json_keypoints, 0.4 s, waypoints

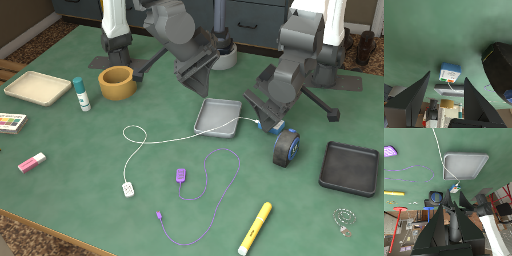R 339 36 144, -16 59 -79, -96 -27 0, 25. L 273 190 25, -18 -46 -87, 94 -35 -1, 75. Camera 1048 245 682, -71 -24 -66, -26 96 -8
{"right": {"points": [358.0, -33.8, 239.0, 360.3, 42.6, 143.8, 317.0, 30.4, 143.6]}, "left": {"points": [295.1, 246.0, 128.8, 317.8, 173.8, 24.2, 228.7, 206.8, 25.3]}}

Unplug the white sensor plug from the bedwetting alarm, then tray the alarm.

{"right": {"points": [358.0, -33.7, 238.7, 360.6, 42.6, 143.5, 317.2, 30.7, 143.4]}, "left": {"points": [293.7, 244.6, 118.9, 317.2, 171.7, 15.0, 228.1, 204.6, 15.2]}}
